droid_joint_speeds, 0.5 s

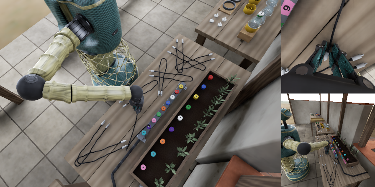R joints 131 55 35 117 -77 -64 -67, 646 -338 20, 0 0 -100, -91 -42 0, 19. Torso joints 523. Camera 931 -605 1100, -28 30 -91, 81 59 -5

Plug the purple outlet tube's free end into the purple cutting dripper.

[0.00, 0.00, 0.00, 0.00, 0.00, 0.00, 0.00, 1.00, 0.000]
